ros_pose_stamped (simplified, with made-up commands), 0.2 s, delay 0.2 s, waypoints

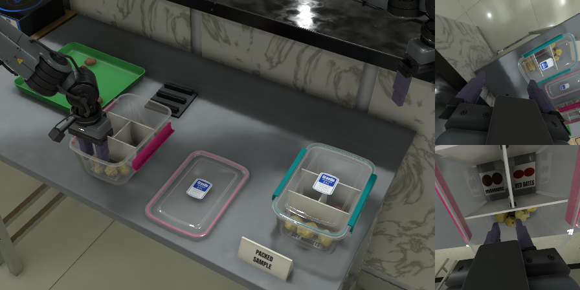R 149 -186 853, 0 1 -100, 75 66 1, 36. L 446 458 1100, 0 0 -100, 0 -100 0, 94. Base. Camera 1132 -232 1778, -68 25 -69, 34 94 1
right_pose: {position: {x: 0.1488, y: -0.1864, z: 0.8529}, orientation: {x: 0.410, y: 0.912, z: 0.004, w: 0.000}}
right_gripper: {position: 0.0359}
left_pose: {position: {x: 0.4457, y: 0.4577, z: 1.1003}, orientation: {x: 1.000, y: 0.000, z: 0.000, w: 0.000}}
left_gripper: {position: 0.0940}
base: {forward: 0.0000, left: 0.0000, turn_left: 0.000}

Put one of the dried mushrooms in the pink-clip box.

right_pose: {position: {x: 0.1368, y: -0.1857, z: 0.9205}, orientation: {x: 0.410, y: 0.912, z: 0.003, w: -0.003}}
left_pose: {position: {x: 0.4456, y: 0.4580, z: 1.1000}, orientation: {x: 1.000, y: 0.000, z: 0.000, w: 0.000}}
base: {forward: -0.0001, left: 0.0002, turn_left: 0.000}
